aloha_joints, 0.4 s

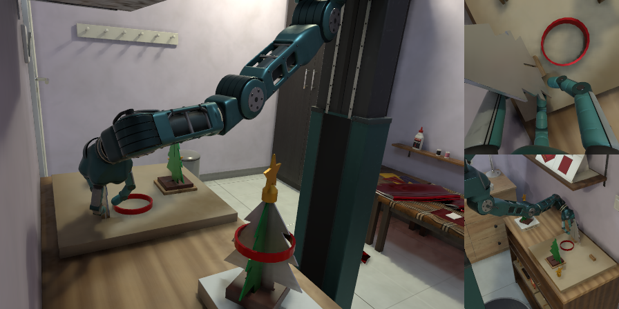R joints -16 51 35 -63 -86 -102, 632 -7 78, -2 -42 -91, -47 81 -37, 24, tips 0 -20 152, 18 10 152, -18 10 152. Torso joints 669. Base. Camera 760 683 402, -52 -80 -29, -85 53 7
[-0.275, 0.886, 0.613, -1.097, -1.495, -1.775, 0.16, 0.000, -0.020, 0.152, 0.018, 0.010, 0.152, -0.018, 0.010, 0.152, 0.669, 0.000, 0.000, 0.000]

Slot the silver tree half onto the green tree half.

[-0.275, 0.886, 0.614, -1.097, -1.496, -1.775, 0.06, 0.000, -0.012, 0.152, 0.011, 0.006, 0.153, -0.011, 0.007, 0.152, 0.669, 0.000, 0.000, 0.000]
